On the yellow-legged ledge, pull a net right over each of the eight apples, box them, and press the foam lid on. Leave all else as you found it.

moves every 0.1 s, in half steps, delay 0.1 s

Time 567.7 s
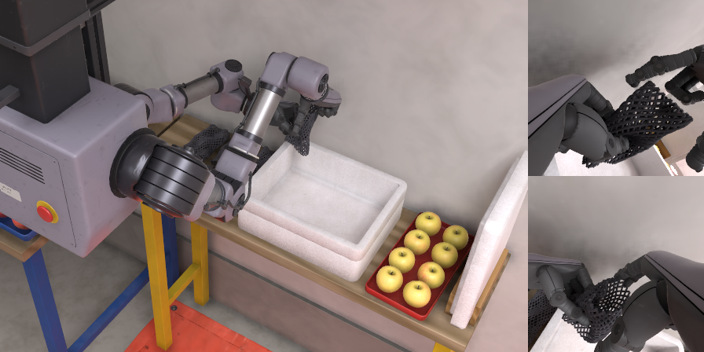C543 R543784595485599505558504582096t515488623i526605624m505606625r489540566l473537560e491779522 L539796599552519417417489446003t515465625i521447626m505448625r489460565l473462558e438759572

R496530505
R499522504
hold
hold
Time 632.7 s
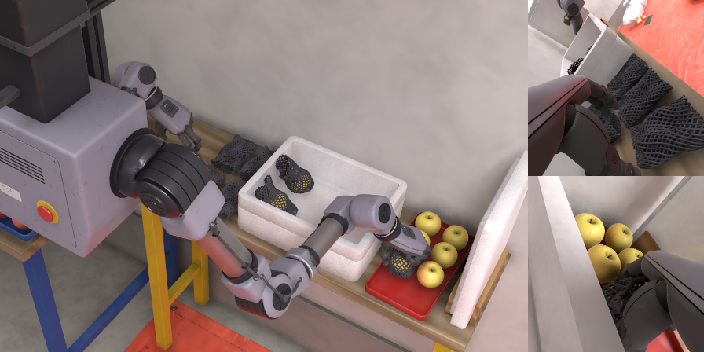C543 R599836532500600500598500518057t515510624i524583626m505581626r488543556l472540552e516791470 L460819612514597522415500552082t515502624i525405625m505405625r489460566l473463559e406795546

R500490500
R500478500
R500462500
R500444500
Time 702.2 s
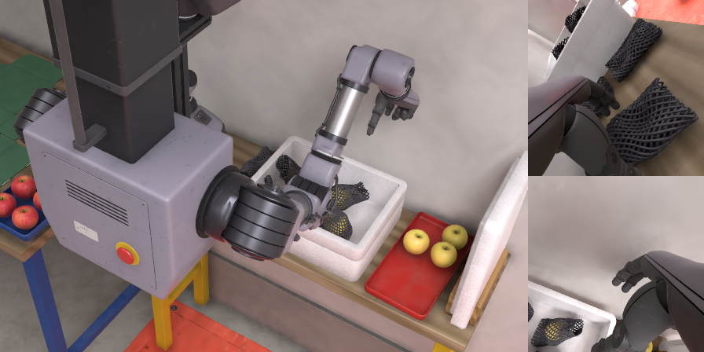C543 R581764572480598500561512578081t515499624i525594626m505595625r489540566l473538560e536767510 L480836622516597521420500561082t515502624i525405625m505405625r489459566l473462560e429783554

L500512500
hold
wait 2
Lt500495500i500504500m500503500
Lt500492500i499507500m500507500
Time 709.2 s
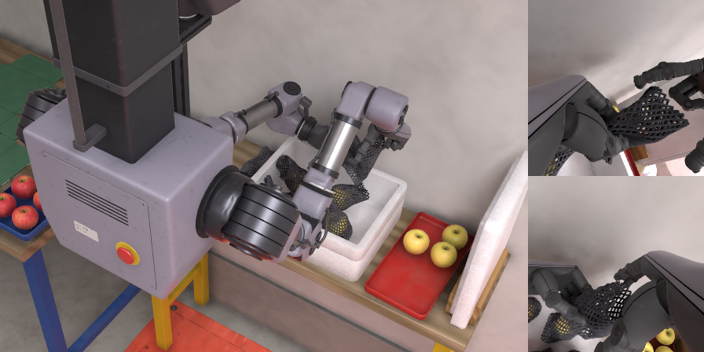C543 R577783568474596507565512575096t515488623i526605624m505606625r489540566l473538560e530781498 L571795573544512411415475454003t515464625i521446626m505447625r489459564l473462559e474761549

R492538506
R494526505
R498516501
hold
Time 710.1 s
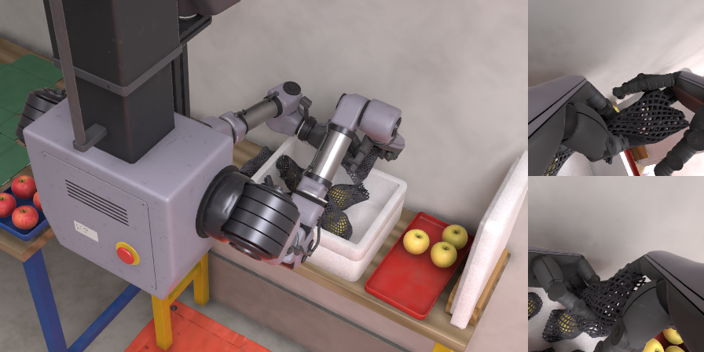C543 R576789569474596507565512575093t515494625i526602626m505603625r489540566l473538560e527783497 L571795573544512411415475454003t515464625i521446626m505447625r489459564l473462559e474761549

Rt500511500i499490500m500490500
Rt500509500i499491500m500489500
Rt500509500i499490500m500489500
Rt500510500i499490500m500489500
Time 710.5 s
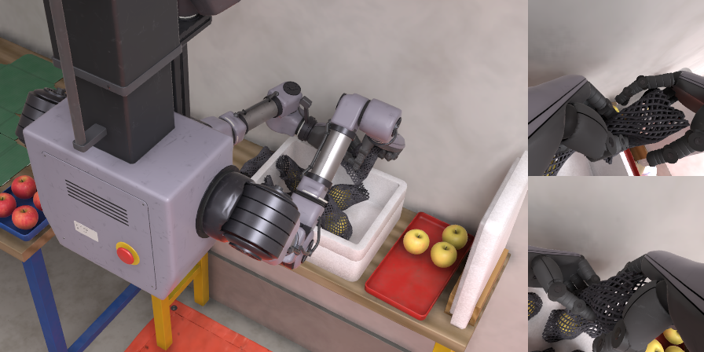C543 R576789569474596507565512575066t515508625i524589626m505589625r489540566l473538560e527783497 L571795573544512411415475454003t515464625i521446626m505447625r489459564l473462559e474761549

Rt500511500i499490500m500489500
Rt500510500i499490500m500489500
Rt500509500i499490500m500489500
Rt500509500i499489500m500490500
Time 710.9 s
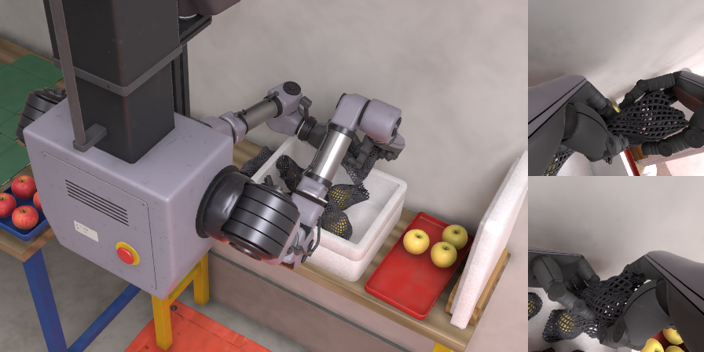C543 R576789569474596507565512575043t516519625i523577626m505577625r489540566l473538560e527783497 L571795573544512411415475454003t515464625i521446626m505447625r489459564l473462559e474761549

Rt499510500i499489500m500490500
Rt500511500i499489500m500489500
Rt500510500m500489500
Rt500505499i499493499m500494499
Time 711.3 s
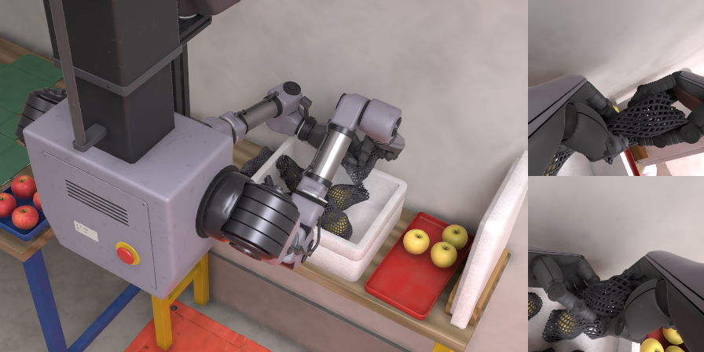C543 R576789569474596507565512575018t515531625i522564626m505563626r489540566l473538560e527783497 L571795573544512411415475454003t515464625i521446626m505447625r489459564l473462559e474761549

Ri500497499m500499499
Rt501516494i499490497m500493497r500500499l500500499
Rt503529488i499485495m500487494r500500497l500500497
Rt504530486i499484494m500485493
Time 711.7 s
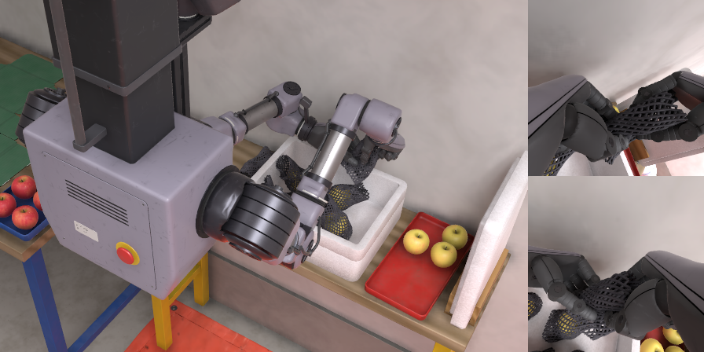C543 R576789569474596507565512575000t515541622i521556624m505555623r489540565l473538558e527783497 L571795573545512411415475454003t515464625i521445626m505447625r489459564l473462559e474761549

Rt504523489i499487495m500490495r500500497l500500497
Rt503519492i499489496m500492496r500500497l500500498
Rt503514495i499491497m500494498l500500498
Rt502510497i499493498m500495499r500500497l500500498
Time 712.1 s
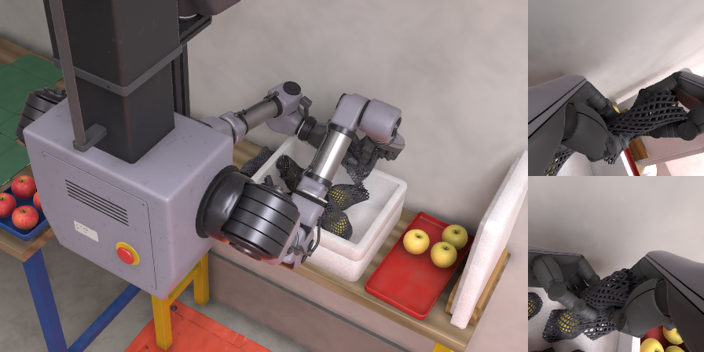C543 R576789569474596507565512575000t515542622i521556625m505555624r489540561l473538555e527783497 L571795573545512411415475454003t515464625i521445626m505447625r489459564l473462559e474761549

Rt502506498i500494498m500496499l500501498
Rt501503499i500496499m500498499r500501497l500501498 Lt500501500i500498500m500497501r500501501
R501500498t501502500i500497499m500499500 Lt500515502i502483502m500481503
R501500496t501501500r500501500l500501500 Lt500532501i503466501m500469502r500500501l500501501
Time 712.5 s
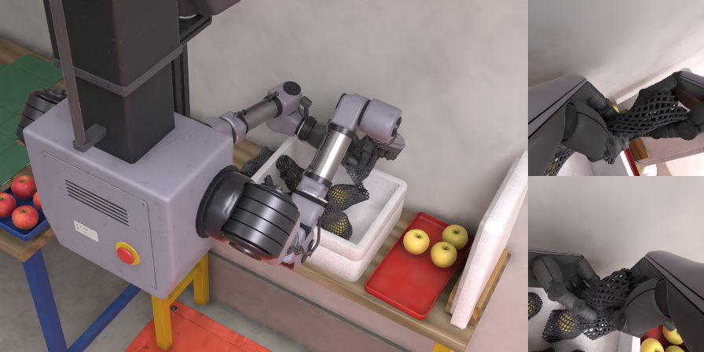C543 R576789569474596507565512575001t515540623i521556625m505555624r488541558l473538553e527783497 L571795573544512411415475454006t515465625i521444626m505445626r489460565l473462559e474761549

R504500493t500501500i500498499r500500502 Lt500534499i503465499m500469499r500500501
R507500485t500501500i500498500m500499500r500500503l500500502 Li502477498m500475497
R511502476t500501500r500499503l500499503 Li501490498
R517502465t500501500r500499503 L494504505504504499500
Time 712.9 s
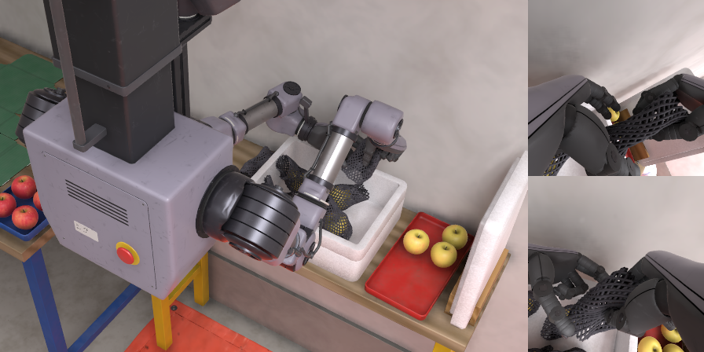C543 R578789566474596507565512575002t515538624i521556626m505555625r488541560l473539555e529784494 L571795573544512411415475454079t515500625i525406626m505406626r489460566l473463560e474761549

R524502457l500499502 L483508509513506500500
R540502452497508495500r500500502 L467510519523510499500
R563506444493520488500l500500501 L456516522530514497500
R581512445491528483500l500500501 L450516527535518496500
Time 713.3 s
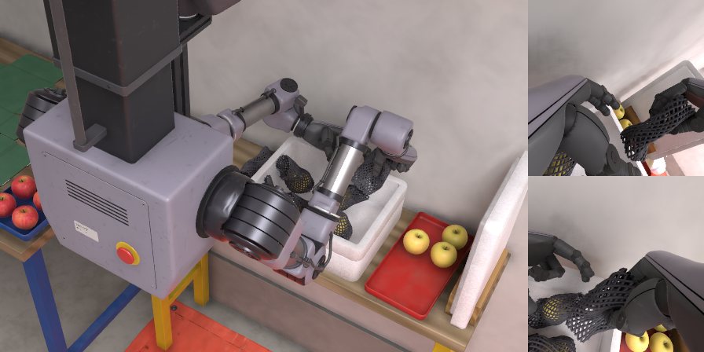C543 R586790556478597507570511571003t515538624i521556626m505555625r489540563l473538557e535787487 L566798576539524411411483457082t515502624i525405625m505404625r489460566l473463560e472761551

R595518456490530478500r500500501 L449516530537518497500
R593536468490530478500l500500501 L451516529537520497500
R585556474489530480500r500500501 L450518527537520497500
R568566481491526483500 L449516529537520497500
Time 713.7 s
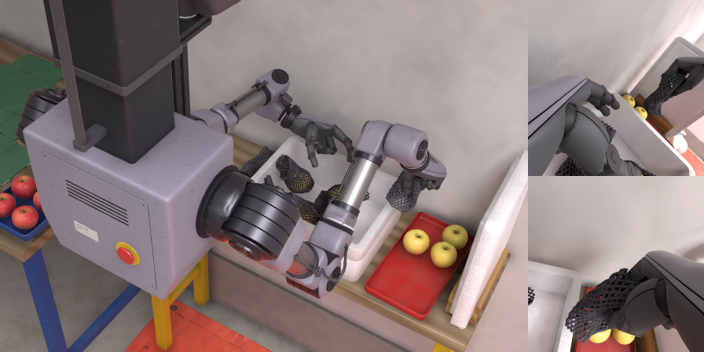C543 R603795549491600504583505556003t515538624i521556626m505555625r489540564l473538558e540788482 L556802582529543414407494465082t515502624i525405625m505404625r489460566l473463560e470761554

R543560488494520486500 L450518527535518496500
R523544494497514491500 L449516529535520496500
R507524498t501501500 L449512530536520498500
L455502532535520496500
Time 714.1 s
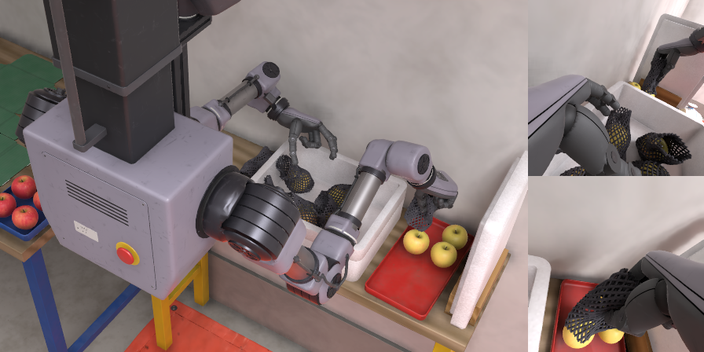C543 R611806547499600500589500545003t515538624i521556626m505555625r489540564l473538558e540789479 L544806589519565426402505479082t515502624i525405625m505404625r489460566l473463560e466763556

L457498533535520496500
L457496533535520496500
L457496531535520496500
L457498533535522496500
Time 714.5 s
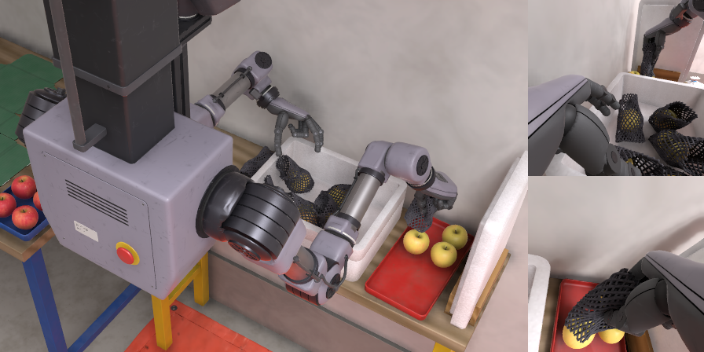C543 R611806547500600500589500545003t515538625i521556626m505555625r489540564l473538558e540789479 L535806596512581442401512495082t515502624i525405625m505404625r489460566l473463560e463765557

L456498535535522496500
L460498536533522495500
L458502535533520495500
L457504537535520496500
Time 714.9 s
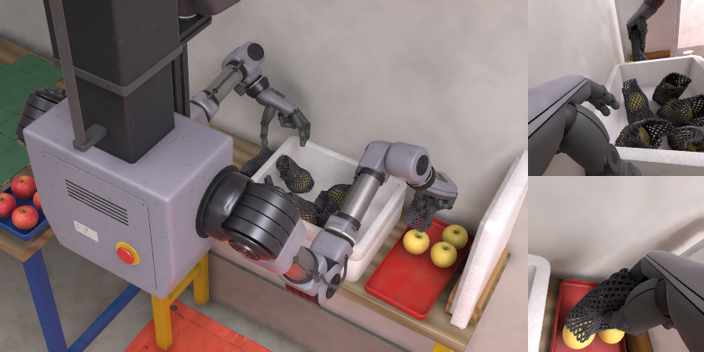C543 R611806547500600500589500545003t515538625i521556626m505555625r489540564l473538558e540789479 L526806604508592462402514514082t515502624i525405625m505404625r489460566l473463560e460765559

L458506535535520496500
L458504533535520496500
L458506533535520494500
L462512530535520494500
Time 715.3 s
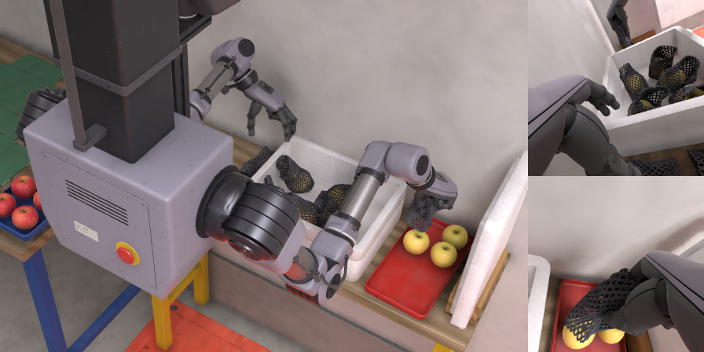C543 R611806547500600500589500545003t515538625i521556626m505555625r489540564l473538558e540789479 L518808612508599485405512530082t515502624i525405625m505404625r489460566l473463560e456768559

L465520527537520497500
L468528524535518496500
L468536522535518496500
L469544518532518497500
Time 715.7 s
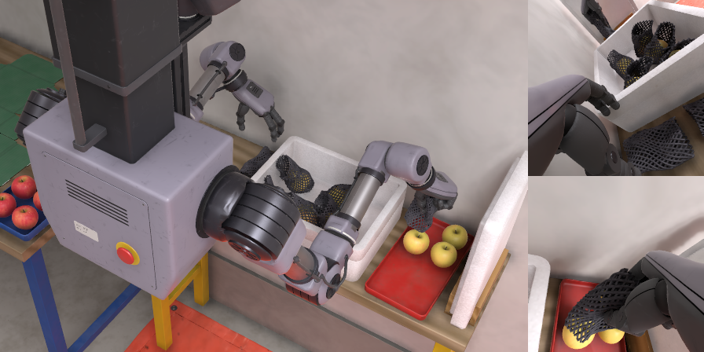C543 R611806547500600500589500545003t515538625i521556626m505555625r489540564l473538558e540789479 L511813619511599509411506545082t515502624i525405625m505404625r489460566l473463560e452774556

L478542510528514498500
L488530505520508498500
L496514501509504499500
hold
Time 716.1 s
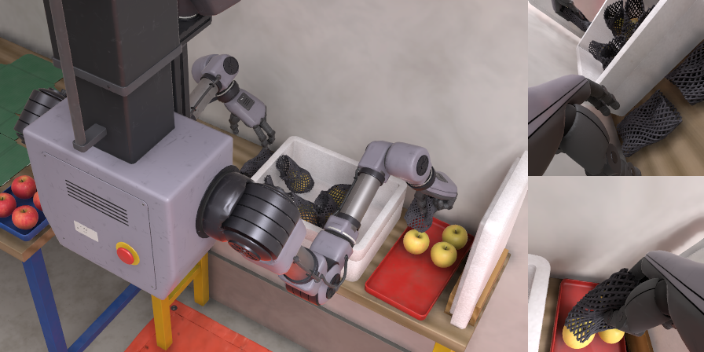C543 R611806546500600500589500545003t515538625i521556626m505555625r489540564l473538558e540789479 L508819621514597522415500552082t515502624i525405625m505404625r489460566l473463560e450777553

hold
hold
R500500500
R501504498 L500508500
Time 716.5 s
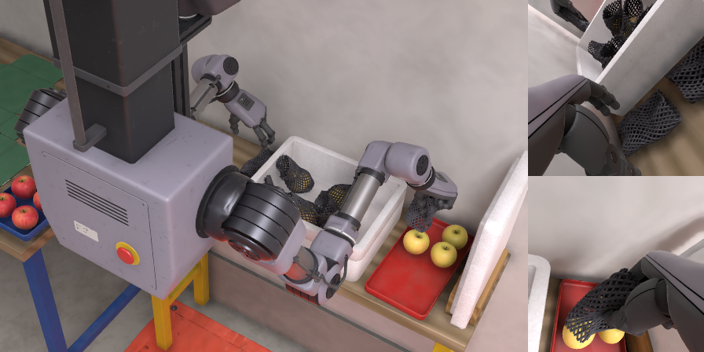C543 R611806547500600500589500545003t515538625i521556626m505555625r489540564l473538558e540789479 L508819621514597522415500552082t515502624i525405625m505404625r489460566l473463560e450778553

R503514497 L498520499
R504526493 L495538496
R506534494 L493554496
R504536495 L492560498
